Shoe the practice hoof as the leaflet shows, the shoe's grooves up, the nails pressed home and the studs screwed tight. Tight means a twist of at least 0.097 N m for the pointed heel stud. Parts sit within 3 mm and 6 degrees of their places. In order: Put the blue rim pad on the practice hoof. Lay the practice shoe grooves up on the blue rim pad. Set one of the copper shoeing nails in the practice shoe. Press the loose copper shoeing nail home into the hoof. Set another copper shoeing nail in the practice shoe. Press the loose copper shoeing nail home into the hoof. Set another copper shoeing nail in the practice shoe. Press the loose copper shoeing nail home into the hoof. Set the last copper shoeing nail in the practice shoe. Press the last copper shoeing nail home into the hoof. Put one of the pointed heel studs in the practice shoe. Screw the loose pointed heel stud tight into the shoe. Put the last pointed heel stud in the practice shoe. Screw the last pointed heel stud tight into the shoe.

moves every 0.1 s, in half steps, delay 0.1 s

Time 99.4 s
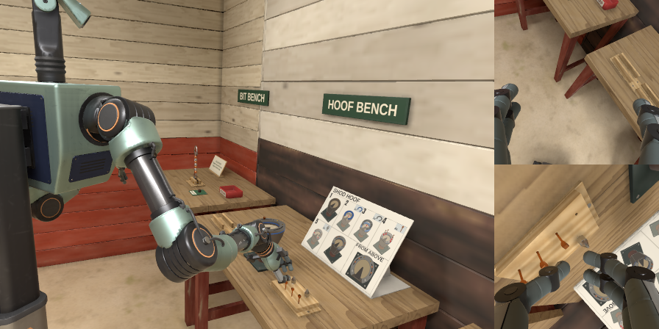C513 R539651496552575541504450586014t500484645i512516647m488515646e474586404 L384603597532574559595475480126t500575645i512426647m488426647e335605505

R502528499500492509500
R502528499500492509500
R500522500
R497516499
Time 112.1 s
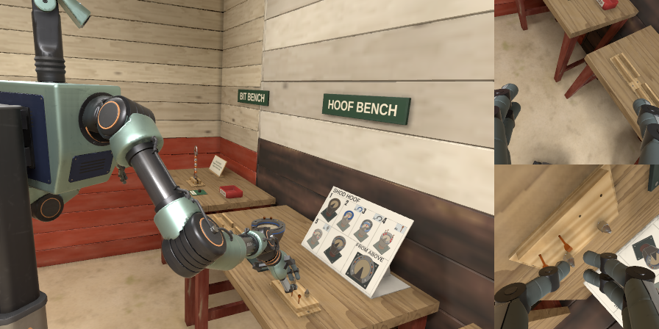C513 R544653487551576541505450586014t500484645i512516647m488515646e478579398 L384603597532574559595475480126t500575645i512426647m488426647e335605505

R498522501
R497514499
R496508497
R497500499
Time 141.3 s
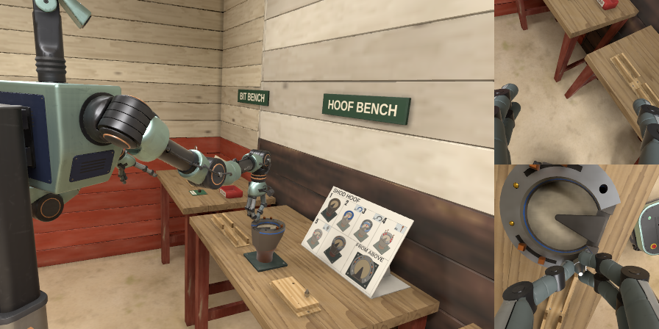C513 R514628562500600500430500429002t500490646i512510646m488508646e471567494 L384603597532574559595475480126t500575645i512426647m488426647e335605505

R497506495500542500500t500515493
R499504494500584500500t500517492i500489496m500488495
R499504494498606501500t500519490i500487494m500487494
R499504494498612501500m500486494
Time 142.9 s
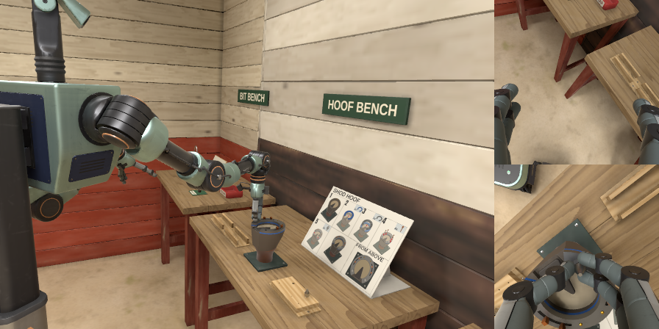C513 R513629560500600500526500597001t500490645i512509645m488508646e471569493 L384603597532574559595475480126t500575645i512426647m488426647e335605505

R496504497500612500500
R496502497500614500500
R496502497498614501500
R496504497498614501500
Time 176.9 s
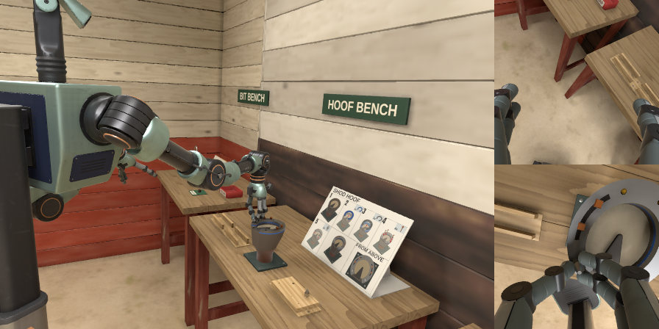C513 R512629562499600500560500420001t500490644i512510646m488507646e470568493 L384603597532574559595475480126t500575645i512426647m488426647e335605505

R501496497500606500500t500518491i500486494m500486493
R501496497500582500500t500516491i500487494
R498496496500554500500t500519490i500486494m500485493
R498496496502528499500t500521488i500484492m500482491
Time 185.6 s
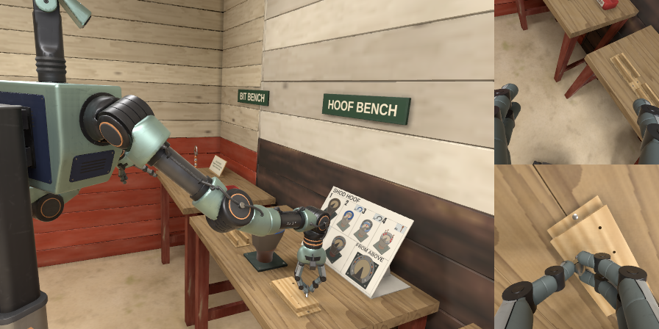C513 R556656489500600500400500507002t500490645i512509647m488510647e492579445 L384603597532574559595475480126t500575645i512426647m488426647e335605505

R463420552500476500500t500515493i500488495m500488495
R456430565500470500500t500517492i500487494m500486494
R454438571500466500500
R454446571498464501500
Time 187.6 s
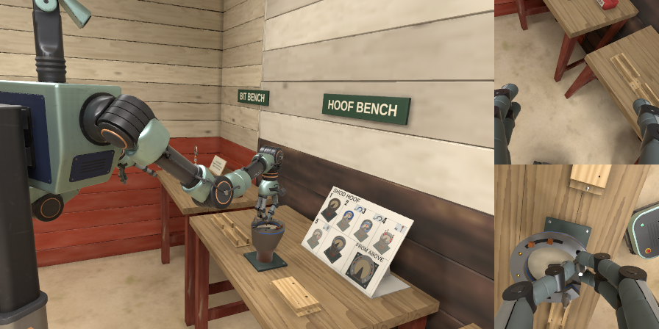C513 R523620542500600500426500433002t500490645i512509647m488509647e477578478 L384603597532574559595475480126t500575645i512426647m488426647e335605505

R499508498
R500516496
R500516496
R498514496
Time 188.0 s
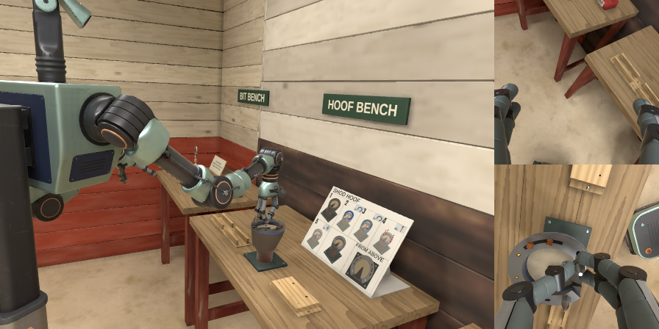C513 R523622542500600500426500433002t500490645i512509647m488509647e477578478 L384603597532574559595475480126t500575645i512426647m488426647e335605505

R497510499
R497508499
hold
hold
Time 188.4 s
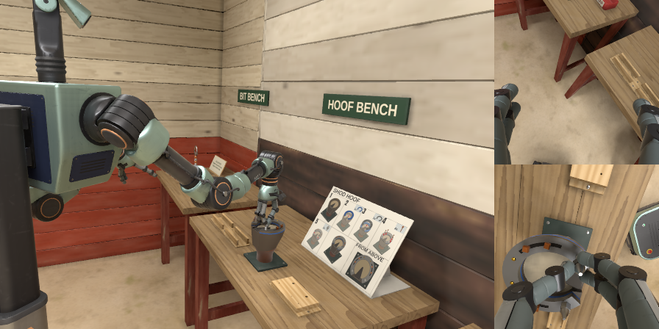C513 R523625542500600500426500433002t500490645i512509647m488509647e477578478 L384603597532574559595475480126t500575645i512426647m488426647e335605505

hold
hold
R499504498t500517492i500486493m500485493
R499510498t500518491i500485493
R496512497m500484493
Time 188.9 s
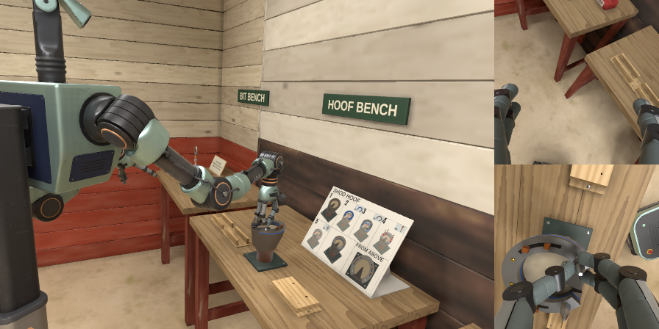C513 R523626542500600500426500433002t500490645i512509646m488509647e477578478 L384603597532574559595475480126t500575645i512426647m488426647e335605505

R496510497
R499508498
R499508498500506500500
R498506496500542500500
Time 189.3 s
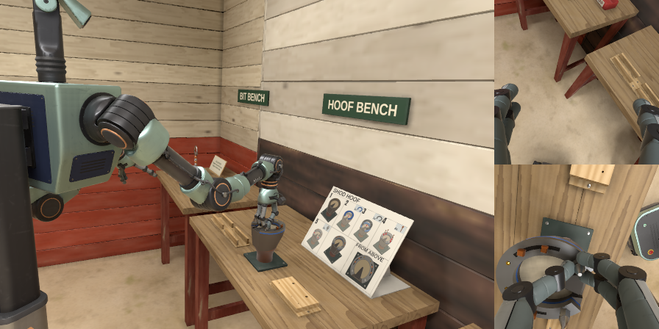C513 R523628542500600500426500433001t500490645i512508646m488509647e476579478 L384603597532574559595475480126t500575645i512426647m488426647e335605505

R500504496500584500500
R500504496500608500500
R499504494500612500500
R499504494500610500500
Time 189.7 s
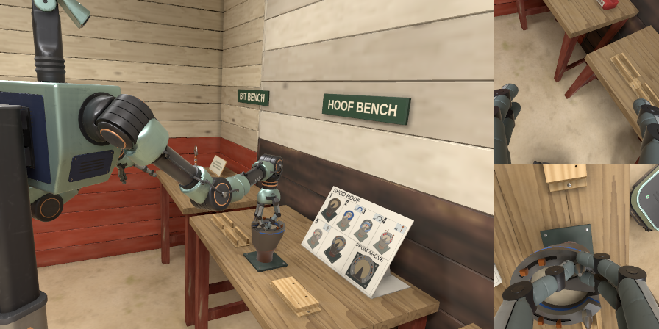C513 R523628542500600500401500484001t500490645i512508646m488509647e477579477 L384603597532574559595475480126t500575645i512426647m488426647e335605505

R499504494498610501500
R497504495498612501500
R497504495500614500500
R497504495500614500500
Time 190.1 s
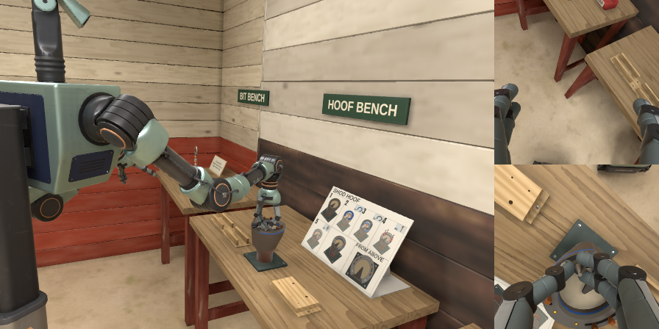C513 R523628541500600500412500548001t500490645i512508646m488509647e477579477 L384603597532574559595475480126t500575645i512426647m488426647e335605505

R497504495500614500500
R495504496498612501500
R496504497498614501500
R496504497498612501500
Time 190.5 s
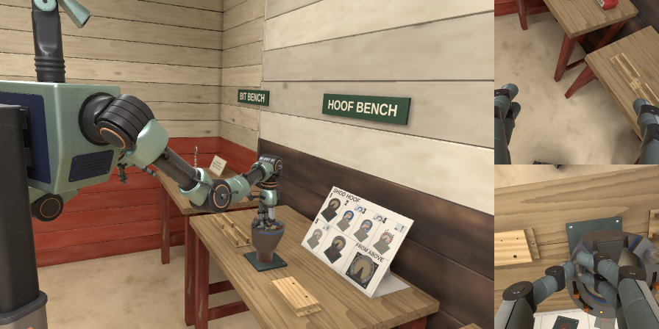C513 R523628541500600500473500596001t500490645i512508646m488509647e476580476 L384603597532574559595475480126t500575645i512426647m488426647e335605505

R496504497500612500500
R496504497500612500500
R496504497500612500500
R497504499498612501500
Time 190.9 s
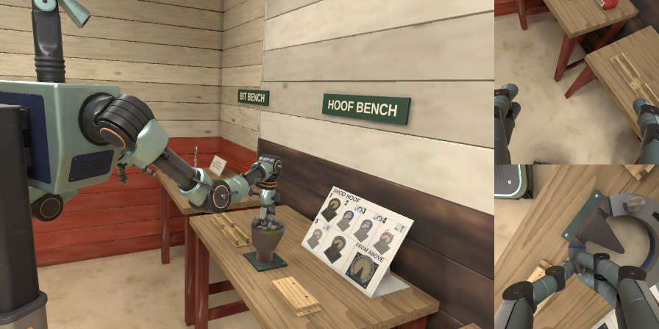C513 R522628541500600501548500588001t500490645i512508646m488509647e476580476 L384603597532574559595475480126t500575645i512426647m488426647e335605505

R497504499498614501500
R497504499500614500500
R497504499500614500500
R498504501500612500500
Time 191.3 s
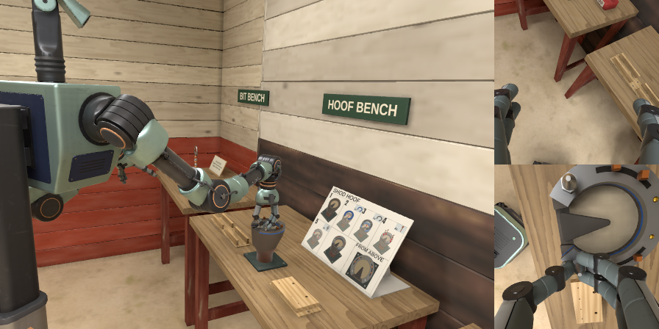C513 R522628541500600500596500528001t500490645i512508646m488509647e476580477 L384603597532574559595475480126t500575645i512426647m488426647e335605505

R500504500498614501500
R500504500500612500500
R500504500500612500500
R500502500500612500500
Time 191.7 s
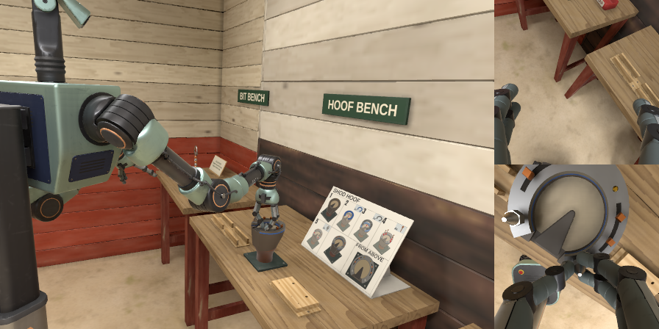C513 R522628542500600500582500443001t500490645i512508646m488509647e476580477 L384603597532574559595475480126t500575645i512426647m488426647e335605505

R502502499500612500500
R501504497500612500500
R501502497500614500500
R501502497500612500500
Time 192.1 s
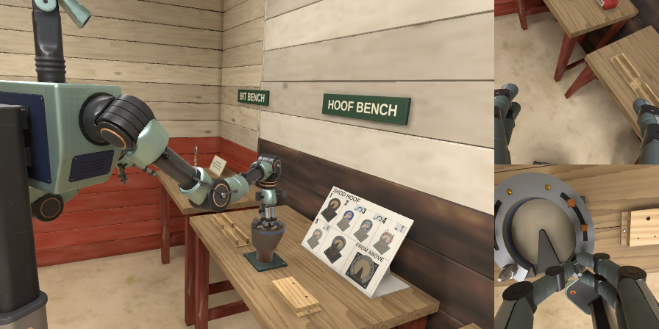C513 R522628542501600500518500402001t500490645i512508646m488509647e476579478 L384603597532574559595475480126t500575645i512426647m488426647e335605505

R501502497500604500500
R501502497500570500500
hold
hold
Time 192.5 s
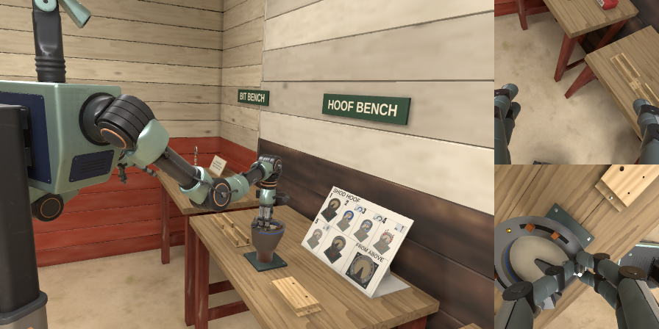C513 R523628542501600500463500407001t500490645i512508646m488509647e476579478 L384603597532574559595475480126t500575645i512426647m488426647e335605505

hold
R498500496t500509496i500493497m500492497
R498496496500498500500t500499500i500499500m500499500
R499494498500494500500t500499500i500501500m500501500
R499492498500482500500t500498500i500503500m500503500
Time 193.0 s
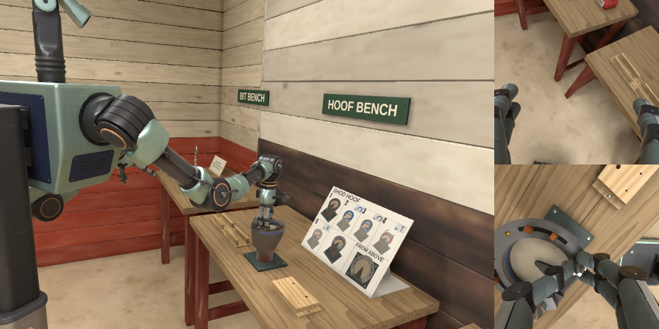C513 R523628542500600500462500408004t500488646i512509647m488510647e476579478 L384603597532574559595475480126t500575645i512426647m488426647e335605505

R497492499500448500500t500497500i500504500m500504500
R496492497500412500500t500494499i500507499m500507499
R496494497500390500500i500506499m500507499
R495498496500386500500t500497500
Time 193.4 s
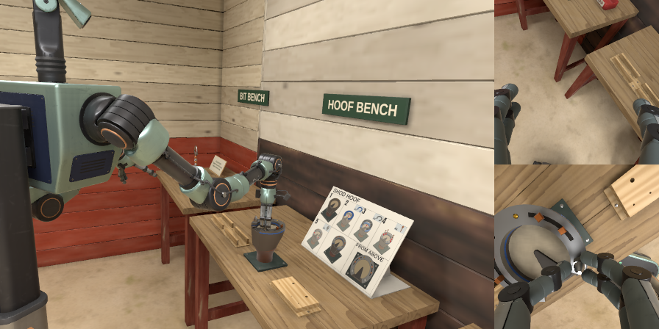C513 R522627542500600500494500400012t500485645i512513647m488514647e476579478 L384603597532574559595475480126t500575645i512426647m488426647e335605505

R495498496500386500500i500502500m500501500
R495498496501384502500i500500501
R496498497501386502500
R495498496500386500500
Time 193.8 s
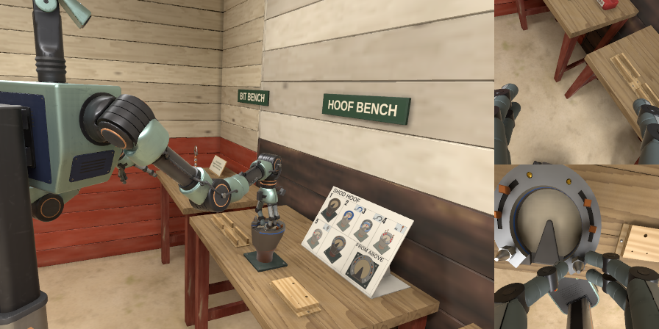C513 R522627542500600500568500427019t500482645i512517646m488518646e476580477 L384603597532574559595475480126t500575645i512426647m488426647e335605505

R497498495500386500500
R497498495500386500500
R500498496500384500500
R500498496500384500500
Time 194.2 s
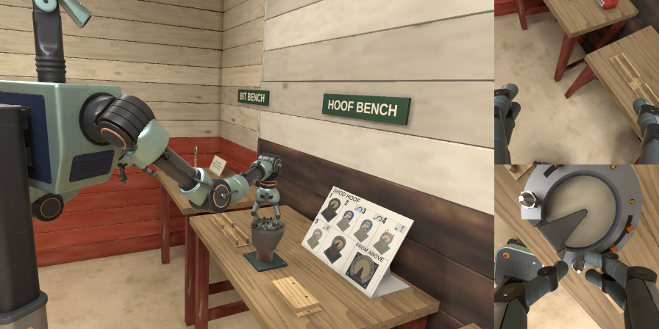C513 R522627541500600500600500507018t500482645i512517647m488517646e476580477 L384603597532574559595475480126t500575645i512426647m488426647e335605505

R500498496500384500500
R500498496501386502500
R500496496501388502500
R501496497500386500500
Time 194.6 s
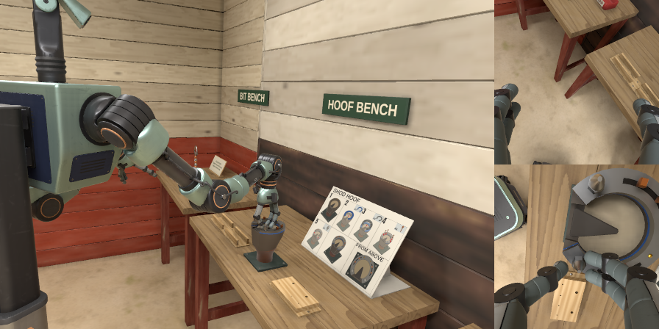C513 R522628541500600500571500571018t500482645i512517647m488517646e476580477 L384603597532574559595475480126t500575645i512426647m488426647e335605505

R501498497500384500500
R500498500500386500500
R500498500500386500500
R500498500502386499500
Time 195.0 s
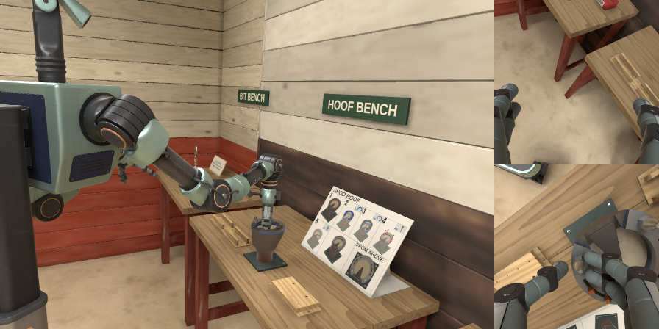C513 R523627541500600500498500600018t500482645i512517647m488517646e476580477 L384603597532574559595475480126t500575645i512426647m488426647e335605505

R500500500500386500500
R500500500500386500500
R499498503500386500500
R499498503500386500500
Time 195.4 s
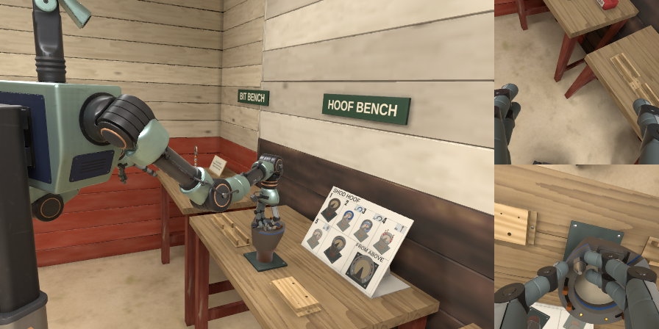C513 R523628541500600499427500568018t500482645i512517647m488517646e476579477 L384603597532574559595475480126t500575645i512426647m488426647e335605505

R498498501500388500500
R498500501500392500500
R497498499500428500500
hold
